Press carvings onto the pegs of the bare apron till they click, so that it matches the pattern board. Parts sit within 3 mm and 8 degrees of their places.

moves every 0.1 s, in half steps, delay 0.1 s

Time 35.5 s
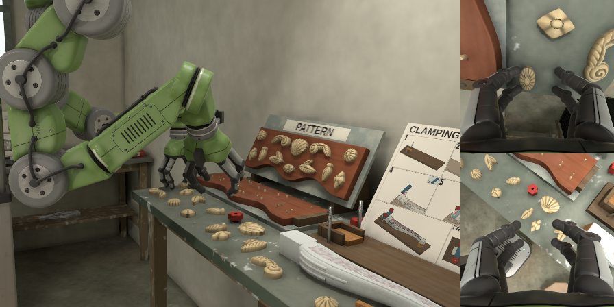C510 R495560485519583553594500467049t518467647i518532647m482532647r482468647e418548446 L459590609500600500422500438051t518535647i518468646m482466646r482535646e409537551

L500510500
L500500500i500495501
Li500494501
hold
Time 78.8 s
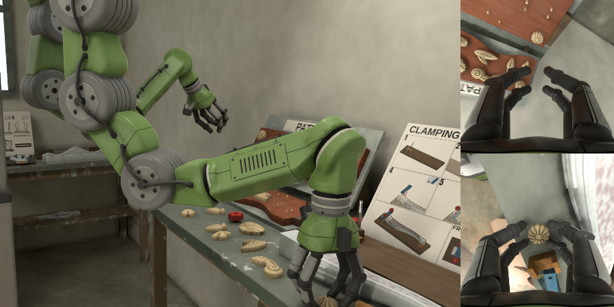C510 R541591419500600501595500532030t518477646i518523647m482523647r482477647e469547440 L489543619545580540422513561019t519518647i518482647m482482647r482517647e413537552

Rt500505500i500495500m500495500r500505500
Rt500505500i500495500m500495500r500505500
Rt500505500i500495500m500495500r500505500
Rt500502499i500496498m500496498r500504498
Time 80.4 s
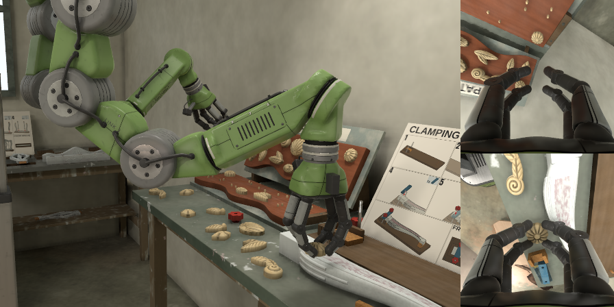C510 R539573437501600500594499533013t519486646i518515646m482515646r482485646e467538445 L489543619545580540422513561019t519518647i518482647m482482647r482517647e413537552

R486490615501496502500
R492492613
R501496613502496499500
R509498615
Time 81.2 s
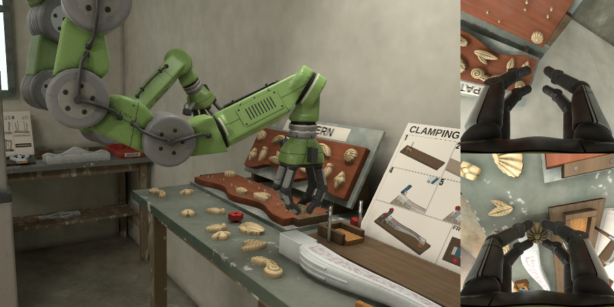C510 R540571487499600499593501537013t519486646i518515646m482515646r482485646e472531460 L489543619545580540422513561019t519518647i518482647m482482647r482517647e413537552

R533506608
R535506607
R538508608503498498500
R534508598
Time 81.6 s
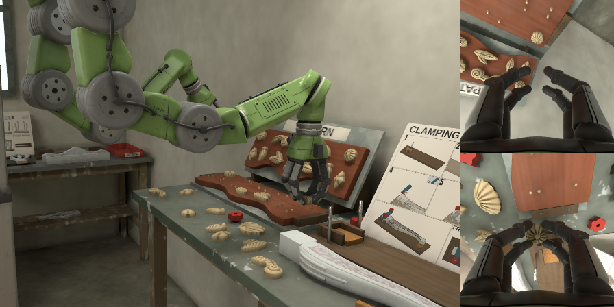C510 R548573514499600499592501539013t519486646i518515646m482515646r482485646e486525476 L489543619545580540422513561019t519518647i518482647m482482647r482517647e413537552

R530506587
R521508564
R512512537
R506512518
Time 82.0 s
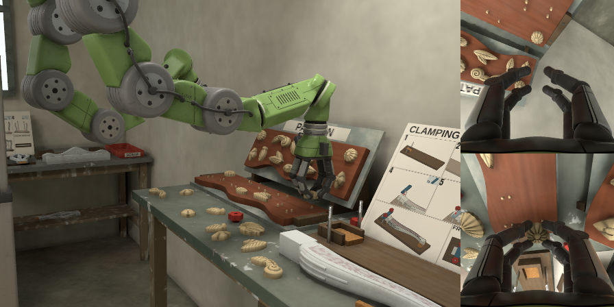C510 R554575530499600499592501540013t519486646i518515646m482515646r482485646e492519484 L489544619545580540422513561019t519518647i518482647m482482647r482517647e413537551

R501506506501500497500
hold
hold
hold
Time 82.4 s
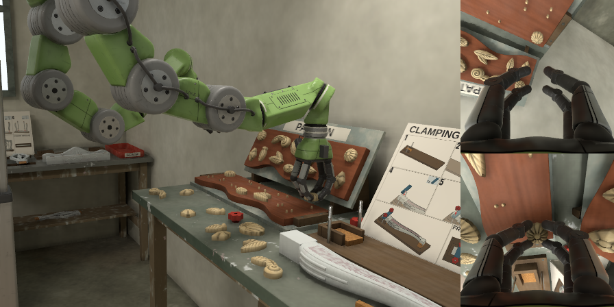C510 R555577532500600500592500540013t519486646i518515646m482515646r482485646e493519486 L489543619545580540422513561019t519518647i518482647m482482647r482517647e413537551

hold
Rt499512495i501482492m501482492r501518492
R498498497i501482493m501482493r501518493
Ri501482493m501482493r501518493
Ri501482493m501482493r501518493
Ri501482492m501482492r501518492
Ri501482492m501482492r501518492
R499500498500498500500t499510496i501484494m501484493r501516494
R500502496500492500500t499508497i502488496m502488495r502512496
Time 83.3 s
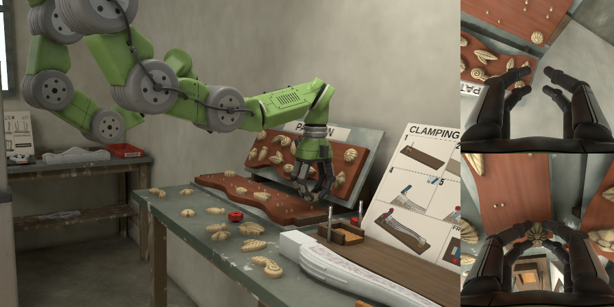C510 R555577532500600500592500540013t519486646i518515646m482515646r482485646e493519486 L489543619545580540422513561019t519518647i518482647m482482647r482517647e413537552

R500506496500486500500t499506498i502491497m502490497r502510497
R500508496500484500500t499505498i502492497m502492497r502508497
R498510497502484499500t499504499i502494498m502493498r502507498
R498512497502490499500i502495498m502494498r502506498
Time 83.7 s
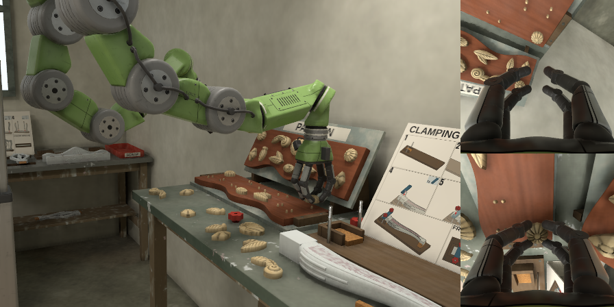C510 R555578532500600500588500548014t519485646i518515646m482516646r482484646e493520486 L489543619545580540422513561019t519518647i518482647m482482647r482517647e413537552

R498514497500496500500t499503498i502495498m502495498r502505498
R499512498t499503498i502496498m502495498r502505498
R499512498i502496498m502495498r502505498
R497512499t500503499i502496499m502495498r502504498
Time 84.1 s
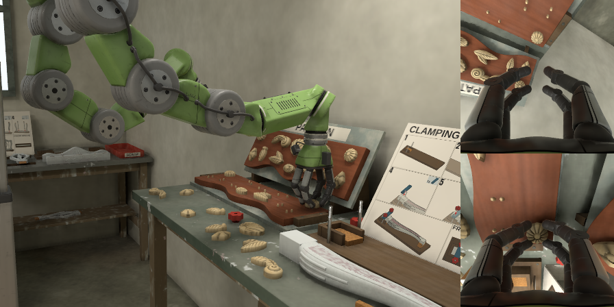C510 R555581532500600500585500552015t518484646i518516646m482516646r482484646e493521485 L489543619545580540422513561019t519518647i518482647m482482647r482517647e413537552

R498514497i501497500m501496499r501504499
Ri501496499m501495498r501504499
Ri501497499m501496499r501504499
Ri501496499m501496499r501504499
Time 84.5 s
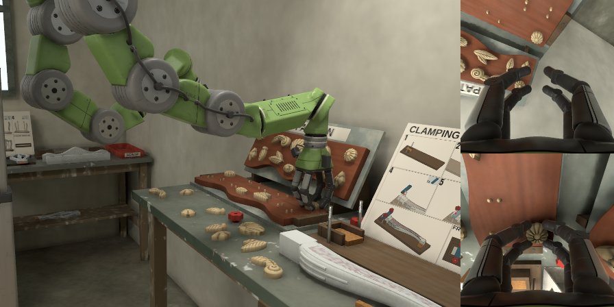C510 R555583532500600500585500552015t519484646i518516646m482516646r482484646e493521485 L489543619545580540422513561019t519518647i518482647m482482647r482517647e413537552

Ri501497499m501496499r501504499
Rt500502499i501497499m501497499r501503499
R498504497t500501500i500499500m500499500r500501500
R498500497t500499500i500501500m500501500r500499500
R498496497t500499500i500502500r500499500
R498492497t500498500i500502500m500502500r500498500
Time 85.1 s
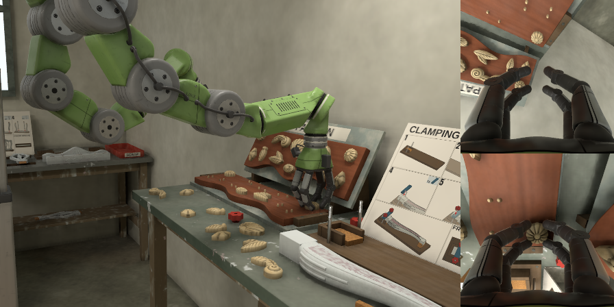C510 R555583532500600500585500552017t519483646i518517646m482517646r482483646e493521485 L489543619545580540422513561019t519518647i518482647m482482647r482517647e413537552

R498478497t500497500i500502500m500503500r500497500
R496468498t500496500i500504500m500504500r500496500
R496476498
Rt500497500i500503500m500503500
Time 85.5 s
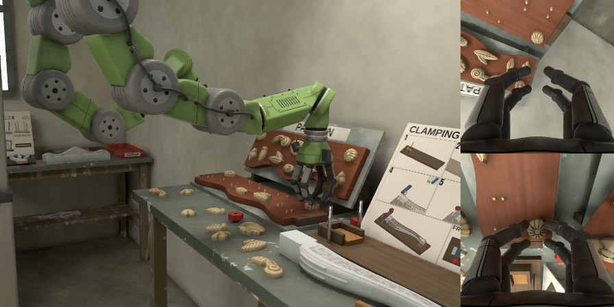C510 R555578532500600500586500552024t519480646i518520646m482520646r482479646e493520485 L489543619545580540422513561019t519518647i518482647m482482647r482517647e413537552

Ri500502500r500498500
hold
R499498498t500502500i500498500m500498500r500502500
R499492498503500501500t500504500i500496500m500496500r500504500
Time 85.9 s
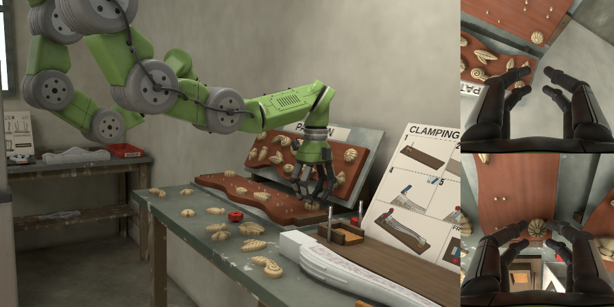C510 R555578532500600500586500552029t519478646i518522646m482522646r482477646e493520485 L489543619545580540422513561019t519518647i518482647m482482647r482517647e413537552

R497486499506500503500m500496500
R496486500512500509500t500504500i500496500m500496500r500504500
R493492504520500514500t500504500i500496500m500496500r500504500
R495494507528500516500i500496500m500496500r500504500
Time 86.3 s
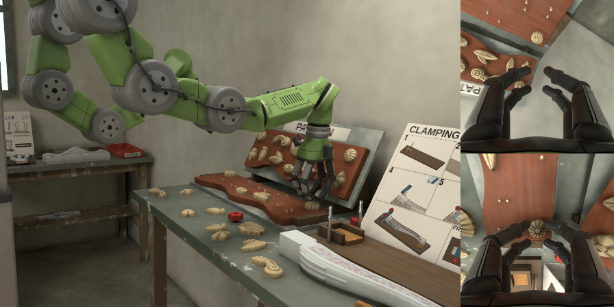C510 R555576532495600507586500552020t519482646i518518646m482518646r482482646e494519484 L489543619545580540422513561019t519518647i518482647m482482647r482517647e413537551

R495496507532500519500t499501500i500497499m500497499r500503499
R494500506529500518500t499505498i500491497m500491497r500509497
R493506504525500515500t499500500i500499500m500499500r500501500
R497512502515500510500t500505499i500493498m500493498r500507498
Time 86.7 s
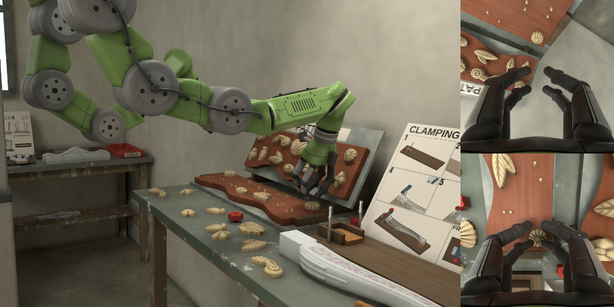C510 R553576535482594530585500552008t518487645i518511645m482511645r482489645e497520478 L489543619545580540422513561019t519518647i518482647m482482647r482517647e413537552

R497518499t500499502i500503502m500503502r500497502
R497522499t500502499i500497499m500497499r500503499
R496526498t500498501i500504502m500505502r500496502
R496532498m500506503r500496503
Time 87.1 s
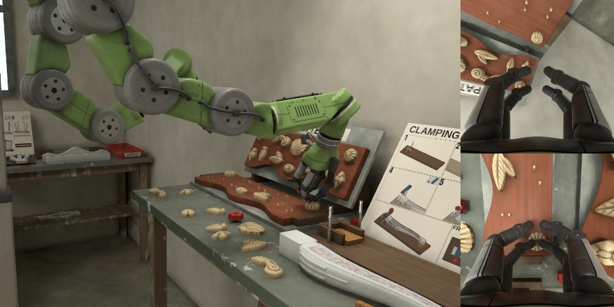C510 R553578535481593532586500552007t518488645i518511645m482510644r482489644e498520478 L489543619545579540422513561019t519518647i518482647m482482647r482517647e413537551

R496536498m500507503r500495503
Rm500508504r500495504
Rm500510504r500495504
Rm500511505r500494505
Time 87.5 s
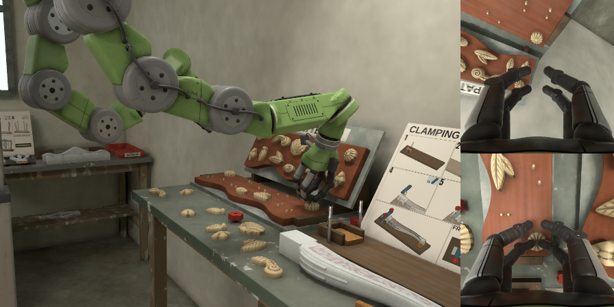C510 R553578536482593532586499552011t518486646i518514647m482509644r482488644e498519479 L488543619545579540422514561019t519518647i518482647m482482647r482517647e413537552

Rm500512505r500494506
R494530494t500496500i500504500m500516505r500490506
R491502493t500495500i500505500m500519505r500487506
R484468489501502502500i500505500m500511502r500484506
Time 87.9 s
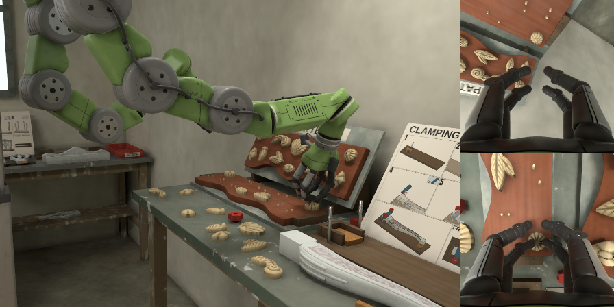C510 R553578535481593531586500552015t518484646i518515647m482520648r482489645e498519479 L489543619545579540422514561019t519518647i518482647m482482647r482517647e413537552

R463444476502516499500m500499498r500488503e453528474
R434440455498534497500m500493497r500501498
R417460445497548499500r500506497
R418478446498556504500m500496499
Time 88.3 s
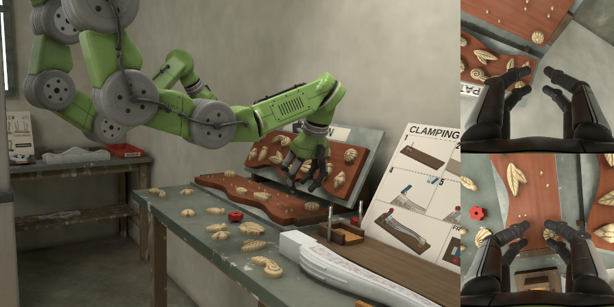C510 R544569529489594533593499535022t518481646i518519647m482522647r482476649e487525473 L490544619545580540422513561019t519518647i518482647m482482647r482517647e413537552

R427492450499562505500
R437500456499562505500
R442504460493562509500
R439504459487562510500
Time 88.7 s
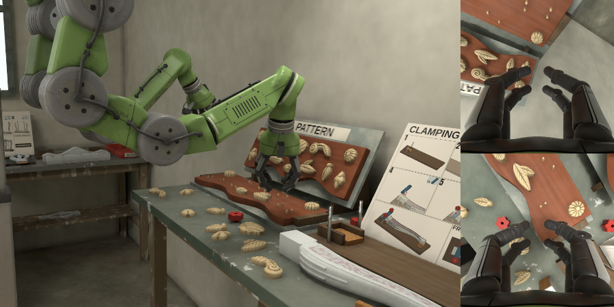C510 R529567519502594535600502490022t518481646i518519647m482519647r482480647e466532462 L489543619545580540422513561019t519518647i518482647m482482647r482517647e413537552

R437506460481562511500
R436510458477562511500
R436514458476562514500
R434520455475562517500
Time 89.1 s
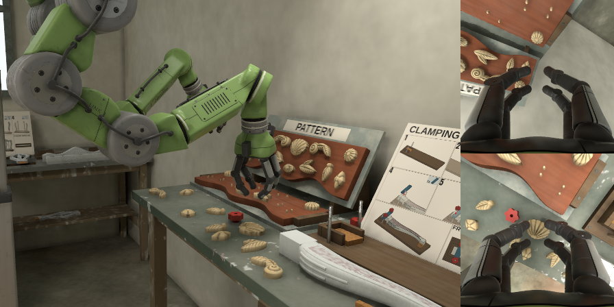C510 R516569510507598519584504446022t518481646i518519647m482519647r482480647e453531455 L489543619545580540422513561019t519518647i518482647m482482647r482517647e413537552

R427526450475560517500e465486476
R423532448479556515500
R437546456486536508500
R456556468
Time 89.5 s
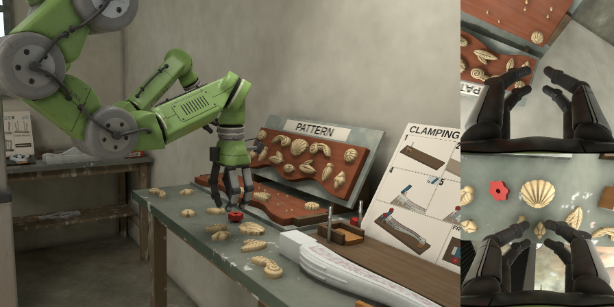C510 R500576499501600502554501416022t518481646i518519647m482519647r482480647e444528449 L489543619545580540422513561019t519518647i518482647m482482647r482517647e413537552

R475550482498502501500
R491536493
R499518498
hold
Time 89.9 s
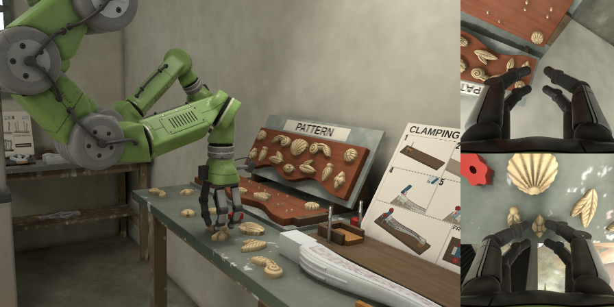C510 R496585496500600500551500414022t518481646i518519647m482519647r482480647e439531445 L489543619545580540422513561019t519518647i518482647m482482647r482517647e413537552

hold
hold
R499500498t500499500i500501500m500501500r500499500
R502504499
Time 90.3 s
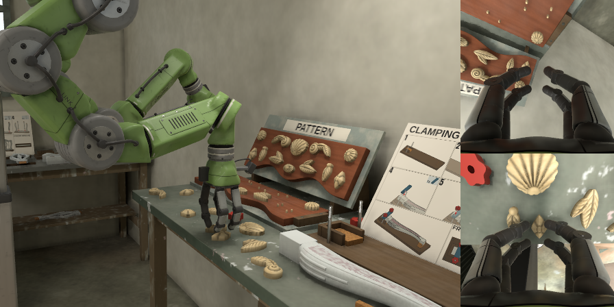C510 R496585496500600500552500414022t518481646i518519647m482519647r482480647e439531445 L489543619545580540422513561019t519518647i518482647m482482647r482517647e413537552

R504506500500502500500
R506508499
R504508500
R502510499
